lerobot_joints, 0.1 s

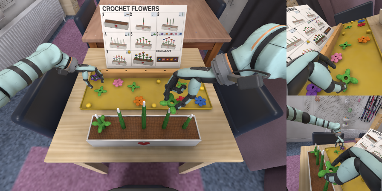R joints 75 76 -44 132 121 -60 54, 388 -76 973, -38 37 -85, 71 71 -1, 12, tips 14 22 105, 13 57 105, 6 37 56. L joints 69 54 -53 63 136 -76 -13, 613 219 781, -31 -25 -92, -64 77 1, 27, tips 13 -12 104, 13 -66 105, 5 -36 62. Torso joints 152. Base. Head 0 40. Camera 206 0 1252, 58 0 -81, 0 -100 0
{"right_j1.pos": 75.2, "right_j2.pos": 76.4, "right_j3.pos": -44.5, "right_j4.pos": 132.5, "right_j5.pos": 120.6, "right_j6.pos": -60.4, "right_j7.pos": 54.3, "right_grip.pos": 15, "right_thumb_x.pos": 13.7, "right_thumb_y.pos": 22.4, "right_thumb_z.pos": 104.7, "right_index_x.pos": 12.6, "right_index_y.pos": 56.5, "right_index_z.pos": 105.5, "right_middle_x.pos": 5.6, "right_middle_y.pos": 37.3, "right_middle_z.pos": 55.9, "left_j1.pos": 69.2, "left_j2.pos": 54.4, "left_j3.pos": -53.1, "left_j4.pos": 62.8, "left_j5.pos": 136.2, "left_j6.pos": -75.6, "left_j7.pos": -13.0, "left_grip.pos": 33, "left_thumb_x.pos": 13.0, "left_thumb_y.pos": -11.8, "left_thumb_z.pos": 104.5, "left_index_x.pos": 12.6, "left_index_y.pos": -66.5, "left_index_z.pos": 105.3, "left_middle_x.pos": 4.8, "left_middle_y.pos": -36.2, "left_middle_z.pos": 62.1, "t1.pos": 152.3, "forward.pos": 0.0, "left.pos": 0.0, "turn_left.pos": 0.0, "pan.pos": -0.1, "tilt.pos": 40.0}

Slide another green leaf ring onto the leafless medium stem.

{"right_j1.pos": 73.0, "right_j2.pos": 76.3, "right_j3.pos": -44.6, "right_j4.pos": 133.3, "right_j5.pos": 117.9, "right_j6.pos": -58.6, "right_j7.pos": 53.4, "right_grip.pos": 0, "right_thumb_x.pos": 13.9, "right_thumb_y.pos": 26.6, "right_thumb_z.pos": 104.3, "right_index_x.pos": 12.7, "right_index_y.pos": 52.2, "right_index_z.pos": 104.6, "right_middle_x.pos": 5.6, "right_middle_y.pos": 37.4, "right_middle_z.pos": 56.2, "left_j1.pos": 67.9, "left_j2.pos": 54.1, "left_j3.pos": -53.0, "left_j4.pos": 63.3, "left_j5.pos": 135.3, "left_j6.pos": -74.3, "left_j7.pos": -13.6, "left_grip.pos": 28, "left_thumb_x.pos": 13.0, "left_thumb_y.pos": -13.8, "left_thumb_z.pos": 104.5, "left_index_x.pos": 12.6, "left_index_y.pos": -65.5, "left_index_z.pos": 105.3, "left_middle_x.pos": 4.8, "left_middle_y.pos": -37.2, "left_middle_z.pos": 62.1, "t1.pos": 152.2, "forward.pos": 0.0, "left.pos": 0.0, "turn_left.pos": 0.0, "pan.pos": -0.1, "tilt.pos": 40.0}
